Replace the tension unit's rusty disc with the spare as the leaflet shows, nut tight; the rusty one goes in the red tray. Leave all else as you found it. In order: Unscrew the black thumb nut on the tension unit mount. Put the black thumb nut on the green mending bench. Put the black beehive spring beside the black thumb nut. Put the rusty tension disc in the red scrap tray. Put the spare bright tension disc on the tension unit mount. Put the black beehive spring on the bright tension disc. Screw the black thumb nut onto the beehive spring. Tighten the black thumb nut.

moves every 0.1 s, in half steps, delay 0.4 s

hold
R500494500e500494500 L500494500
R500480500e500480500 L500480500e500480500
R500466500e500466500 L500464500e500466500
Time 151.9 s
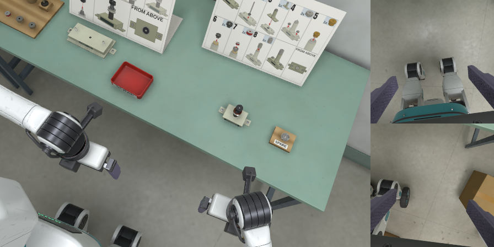C570 R541715262500600500593500464128e552681195 L453703294500600500593500464128e385646326

R500458500e500460500 L500458500e500460500
R500462500e498458499 L500462500e500460500
R500474500e500470497 L500476500e500472500
R500490500
hold
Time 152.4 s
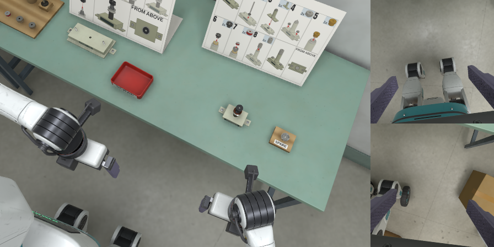C570 R541710262500600500593500464128e552677196 L453697295500600500593500464128e385642326

hold
hold
L500498500
B502500502
B508500511
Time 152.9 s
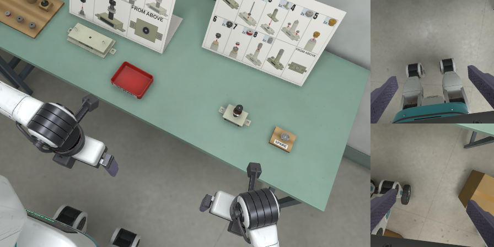C570 R541705262500600500593500464128e552671195 L453693295500600500593500464128e385636326

B517500525
R499502504 B527501540
L499502504 B536502553
R499500504 B543503562
B547503568
L499500502 B549503571
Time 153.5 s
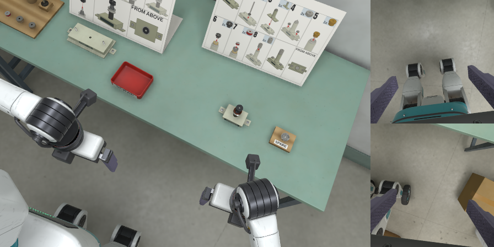C570 R541705269500600501595501468128e554671203 L451693299500600500595500467128e383636328

R499500502 B549503571
B546503567
B541502560
B534502550
B526501538
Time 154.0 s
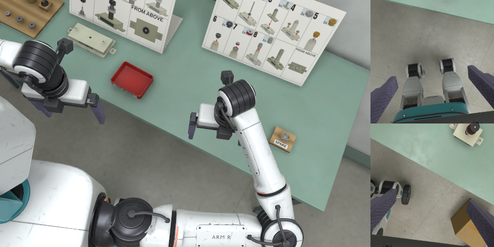C570 R532705327500600500600500494128e561671273 L437693331500600500600500493128e361636342

R501498496 B516501525
B506500510
R504498495 L502498497
hold
hold
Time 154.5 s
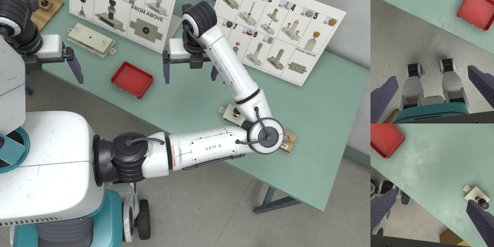C570 R515706366500600499599500513128e556671314 L422693352500600500599500513128e347636348

hold
L500500500
hold
hold
hold
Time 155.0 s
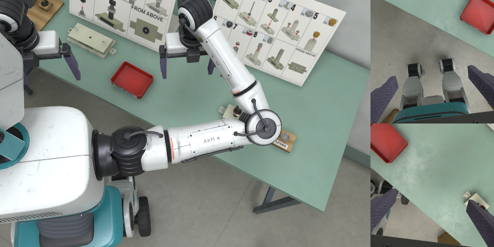C570 R515705367500600500599500514128e556671313 L422693352500600500599500513128e347636347

R512504497500506500460
R526510492500514500460
R542518487500524500460
R554522485500532500460
R562524484500536500460
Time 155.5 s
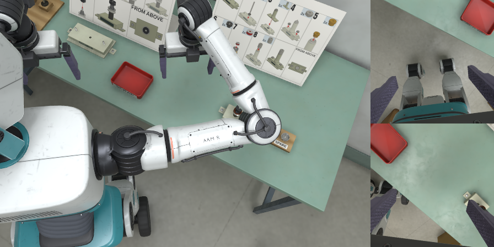C570 R515705367500600500599500513128e556671313 L422693352500600500599500513128e347636348

R566526482500536500475
R567528481501536498500
R567528481501538498500
R566532482500538500500
R565536484500536500500
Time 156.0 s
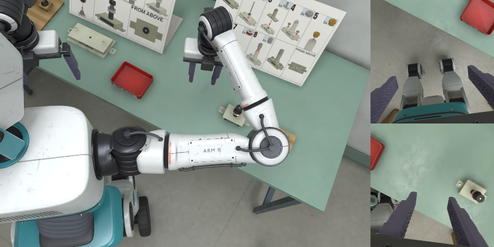C570 R529711363499600500599501486052e557665299 L422693352500600500599500513128e347636348

R565540484501536498500
R562546484501538498500e495498474
R558552483500536500500e496500482
R552552487500532500500
R538542489500524497500
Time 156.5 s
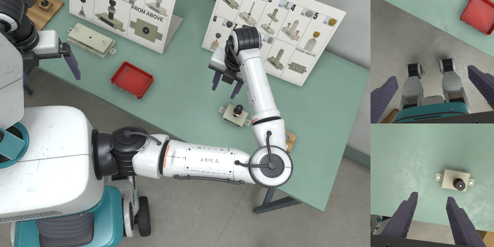C570 R547720358499600500588501453052e556659285 L422693352500600500599500513128e347636348

R525528494500524497500
R512514497501550498500
R503504500501582498500
R500500500500596500500
R500500500500598500500e500498500
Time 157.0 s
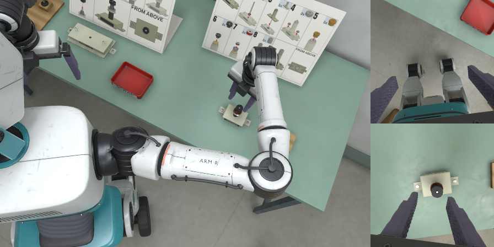C570 R560733355500600500570500429052e555658280 L422693352500600500599500513128e347636348

R500500500500600500500
R499500502502600501500
R499500502502600501500
R500498500500600500500e498496499
R500498500500600500500
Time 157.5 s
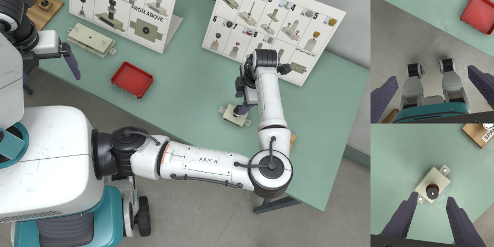C570 R561734355500600500489500401052e554656281 L422693352500600500599500513128e347636348

R500500500501600498500
R501500498500600500500
R500500500500600500500e499494502
R500500500500600500500
R500500500500592500500
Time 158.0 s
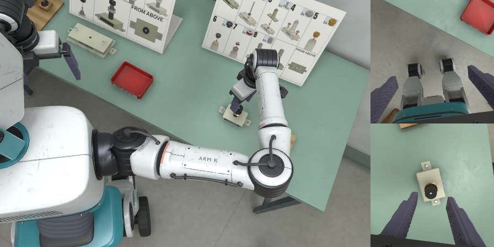C570 R561734355500600500412500452052e554654281 L422693352500600500599500513128e347636347

R500500500500558500500
hold
hold
hold
R503510500501500498483
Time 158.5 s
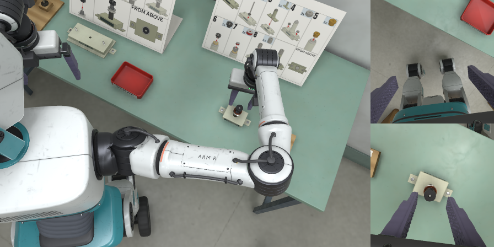C570 R561734355500600500404500528052e553652281 L422693352500600500599500513128e347636347

R507520500
R507528498
R504532501
R503530500
R500524500
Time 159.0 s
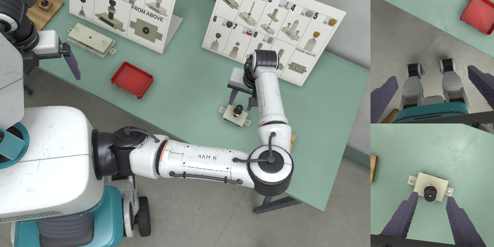C570 R562735355500600500405500532052e553651282 L422693352500600500599500513128e347636347

R500514500
R500506500
R500502500
hold
R500500500500500500481
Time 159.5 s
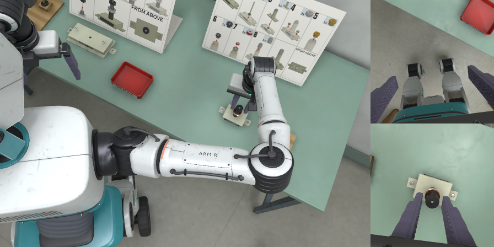C570 R563743355500600500405500532035e554652283 L422693352500600500599500513128e347636347

hold
hold
hold
hold
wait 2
R500500500500500500490
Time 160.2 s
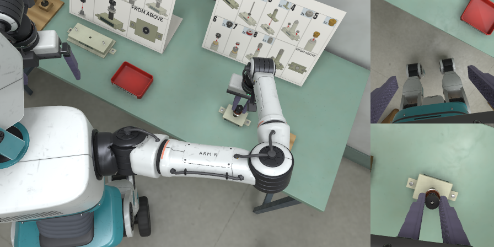C570 R563743355500600500405500532023e554653283 L422693352500600500599500513128e347636347

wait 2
R500500500500456500500e502510497
R500500500500412500500
R500500500500396500500
R500500500500394500500
R500500500498394499500e503512500
R500500500498394499500
R500500500500394500500
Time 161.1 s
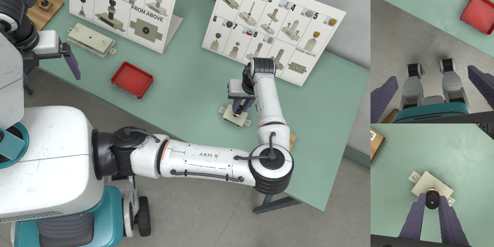C570 R563743355500600500401500490023e554654283 L422693352500600500599500513128e347636348

R500500500500394500500
R500500500498396499500
R500500500498396499500e502508501
R500500500500394500500
R500500500499394502500
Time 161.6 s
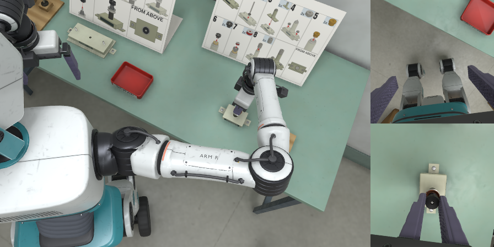C570 R563743355500600501464501407023e554656282 L422693352500600500599500513128e347636348

R500500500498394499500e503512500
R500500500498394499500
R500500500498394499500
R500502500498402499510
R500502500498440499508
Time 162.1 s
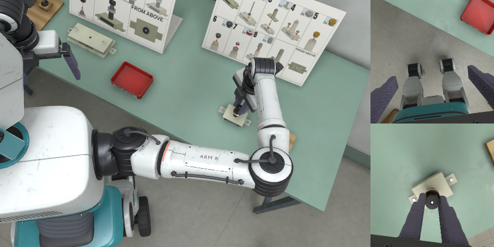C570 R563743355500600500551501414023e555657282 L422693352500600500599500513128e347636348

R500502500498478499500
hold
hold
hold
R500498500500508500500
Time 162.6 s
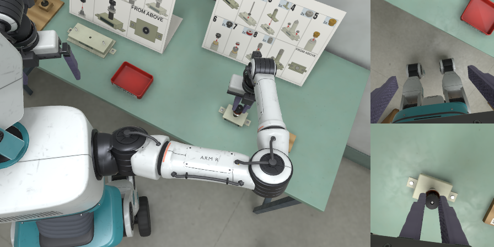C570 R563743355500600500596500474023e555658282 L422693352500600500599500513128e347636348

R500500500500546500500
R500500500500588500500e500500500
R500500500500606500500
R500500500500608500500
R500500500500610500500
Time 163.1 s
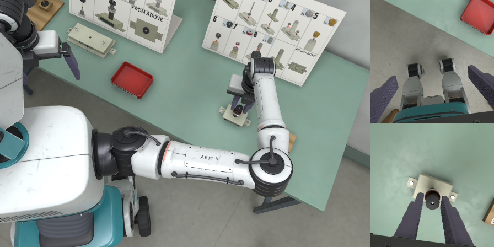C570 R562743355500600500595500468031e555658282 L422693352500600500599500513128e347636348

R500498500503610500500e498496499
R500498500503608500500
R500500500500608500500
R500500500500610500500e500498503
R500500500500610500500
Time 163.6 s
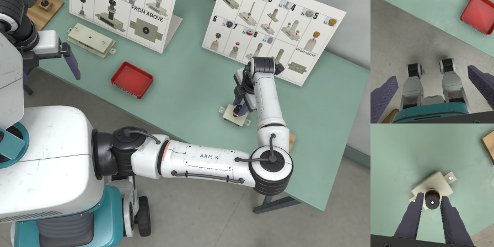C570 R562743355500600500524500403031e555657283 L422693352500600500599500513128e347636348

R500500500502608501500
R500500500500608500500
R500498500500608500500e499496502
R500500500501610498500
R500500500501610498500
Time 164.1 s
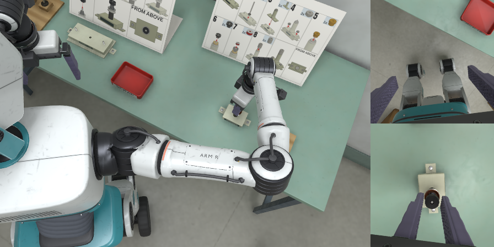C570 R562743355500600500429500429031e555656283 L422693352500600500599500513128e347636348

R500500500500608500500
R500500500502608501500e499496502
R500500500500608500500
R500500500500608500500
R500500500500610500500e499494502
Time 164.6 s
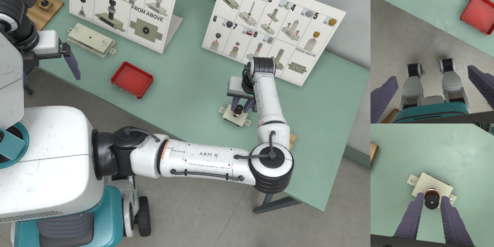C570 R562743355500600500403500525031e554653283 L422693352500600500599500513128e347636348

R500500500501610498500
R500500500501608498500
R500500500500608500500
R500498500500610500500e499496504
R500498500500610500500
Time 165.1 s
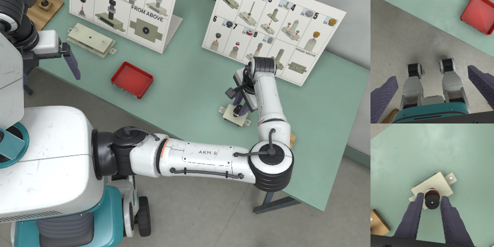C570 R563743355500600500482500598031e554651284 L422693352500600500599500513128e347636347

R500500500500608500500
R500500500500608500500
R500500500500602500500e498492503
R500500500500564500500
hold
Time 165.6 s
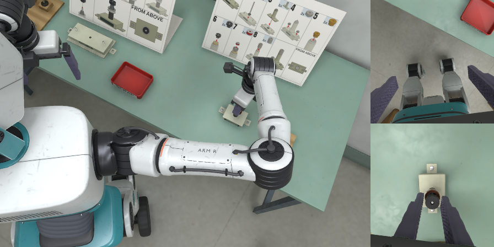C570 R562743355500600500568500573031e553649285 L422693352500600500599500513128e347636348

hold
R499500502500500500488
hold
hold
hold
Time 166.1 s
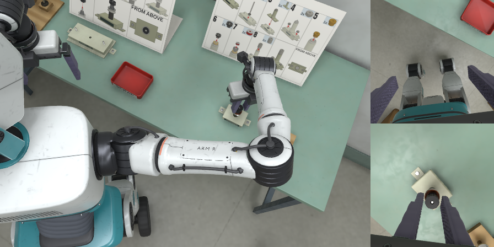C570 R563743355500600500597500523031e553647286 L422693352500600500599500513128e347636347

hold
hold
hold
R500500500500500500493
R500500500500500500504
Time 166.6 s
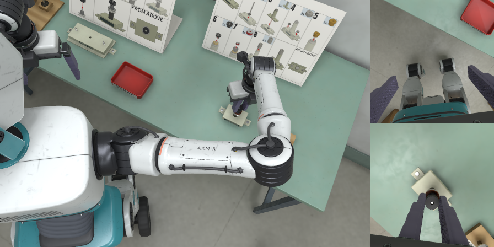C570 R563743355500600500597500523024e553647286 L422693352500600500599500513128e347636347

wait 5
R500500500500454500500
R500500500500406500500
R500500500500390500500
R500500500500392500500e504516491
R501500498499392502500
R500500500499390502500
R500502500500390500500
R502502501500390500500
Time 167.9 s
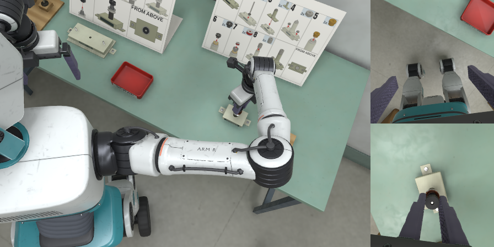C570 R562743355500600500571500571024e553648285 L422693352500600500599500513128e347636347

R502502501500390500500e504516498
R502502501500390500500
R502502501500390500500
R502502501500390500500
R502502501500390500500
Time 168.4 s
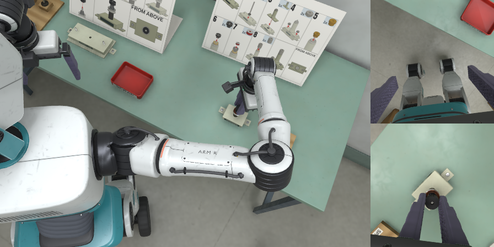C570 R562743355500600500465500594024e554652284 L421693352500600500599500513128e347636348

R500502503500390500500e502512497
R500502503500390500500
R500502503500390500500
R499502502500392500500
R499502502500392500500e502510497
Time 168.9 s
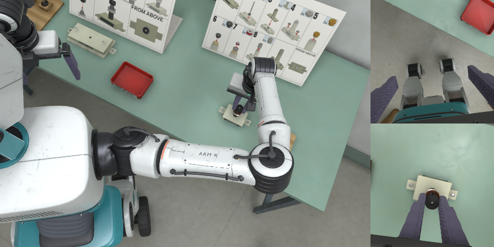C570 R563743354500600500404500527024e554653283 L421693352500600500599500513128e347636348

R499502502500390500500
R499502502500390500500
R499502502500390500500
R499502502500390500500e501508498
R497502500500390500500
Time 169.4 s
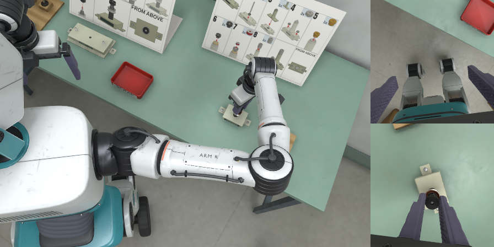C570 R563743354500600500435500424024e555656282 L422693352500600500599500513128e347636348

R497502500500390500500
R497502500500390500500e501508498
R498502499500390500500
R498502499500390500500
R498502499500398500510
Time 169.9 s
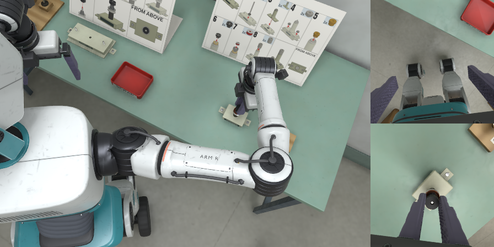C570 R563743355500600500522500402024e555657282 L422693352500600500599500513128e347636348

R498502499500436500507
hold
hold
R498502499498500499500
hold
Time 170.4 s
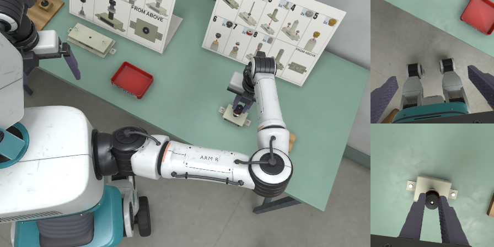C570 R563743355500600500595500468024e555658282 L422693352500600500599500513128e347636348

R500500500500508500500
R502500501502546501500e501506498
R502500501500588500500
R500500500500606500500
R500500500500608500500
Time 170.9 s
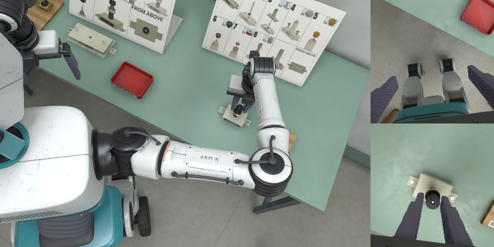C570 R562743355500600500598500478031e555658282 L422693352500600500599500513128e347636348

R500500500500608500500e500500497
R500500500500608500500
R500500500502608501500
R500500500503608500500
R500500500500608500500
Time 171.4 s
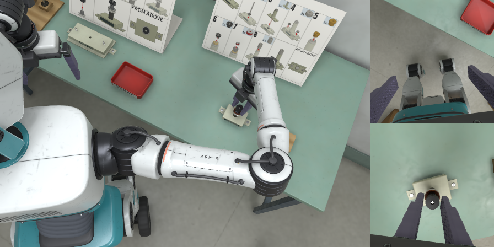C570 R563743355500600500547500412031e555657282 L422693352500600500599500513128e347636348

R500500500500608500500e500500500
R500500500500610500500
R500500500500610500500
R500500500500608500500
R500500500501608498500
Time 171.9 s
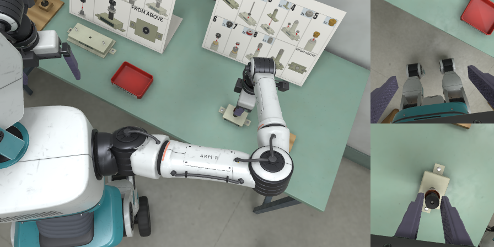C570 R563743355500600500449500414031e555656282 L422693352500600500599500513128e347636348

R500500500501608498500
R500500500500608500500e500498500
R500500500502608501500
R500500500500608500500
R500500500500608500500
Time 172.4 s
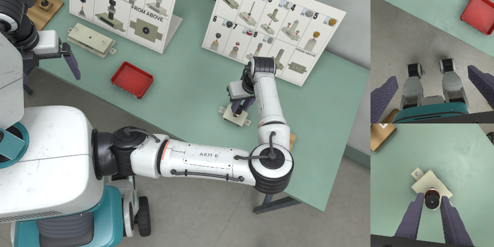C570 R563743355500600500401500489031e554654283 L422693352500600500599500513128e347636348

R500500500500608500500e499496502
R500500500501608498500
R500500500501608498500
R500500500500610500500
R500500500500610500500e499494504
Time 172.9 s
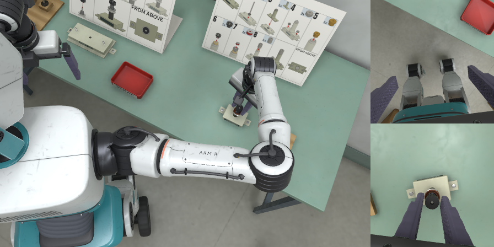C570 R563743355500600500439500579031e554652284 L422693352500600500599500513128e347636348

R500500500500608500500
R500500500500608500500
R500500500500608500500
R500500500500600500500e499496502
R500500500500562500500
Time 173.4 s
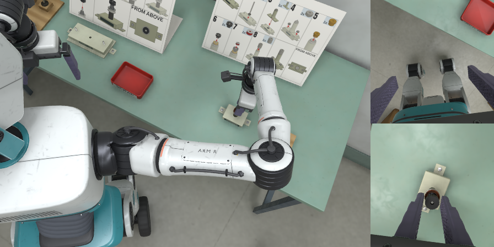C570 R563743355500600500537500593031e553650285 L422693352500600500599500513128e347636348

R500500500500522500500
hold
R500500500500500500489
hold
hold
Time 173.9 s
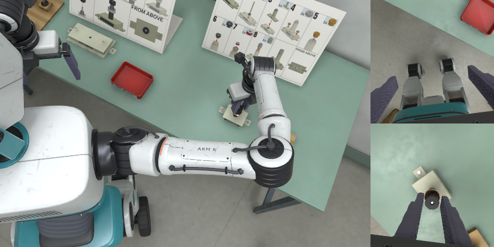C570 R563743355500600500595500531031e553648286 L422693352500600500599500513128e347636348

hold
R500500500500500500493
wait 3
R500500500500454500500
R500500500500408500500
R500500500500392500500
R500500500500392500500
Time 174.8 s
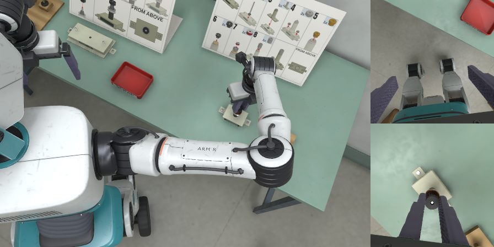C570 R563743355500600500596500529024e553648286 L422693352500600500599500513128e347636348

R500500500500392500500e503514492
R500500500500392500500
R500500500500392500500
R500500500500390500500
R500500500500390500500e502512497
